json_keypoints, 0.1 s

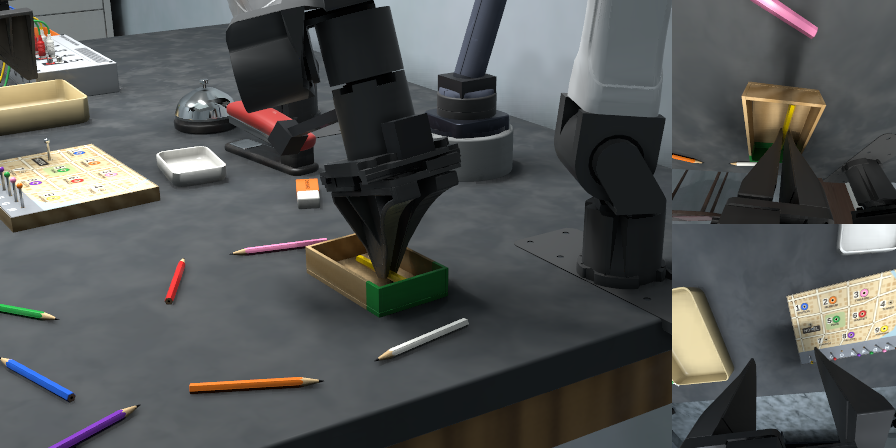R 397 -295 918, -3 -4 -100, -4 100 -4, 75. L 232 215 818, -8 29 -95, -100 -2 8, 5. Camera 609 851 1131, -44 -83 -35, -88 48 -3
{"right": {"points": [400.8, -290.0, 1038.3, 399.3, -342.5, 920.4, 395.2, -247.7, 916.5]}, "left": {"points": [241.8, 179.9, 932.1, 219.6, 214.6, 818.7, 245.0, 215.0, 816.8]}}

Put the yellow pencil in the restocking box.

{"left": {"points": [241.9, 180.2, 932.2, 222.3, 214.7, 818.5, 242.3, 215.0, 817.0]}}
